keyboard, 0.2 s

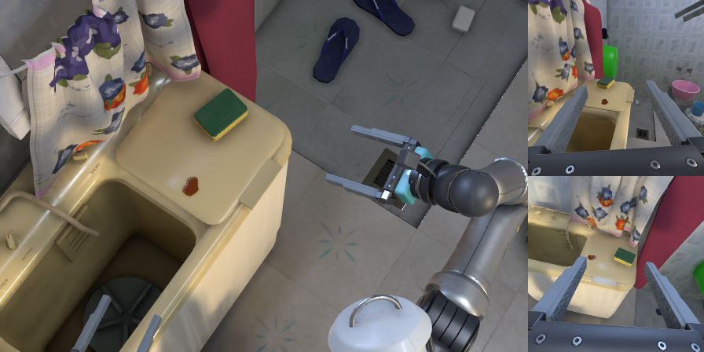R 152 1320 499, -75 50 44, 47 -9 88, 80. L -195 1412 260, 39 10 92, 92 -12 -37, 80. Camera 1664, 1 94 33, 100 -1 0

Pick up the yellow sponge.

R> f3 L> f4
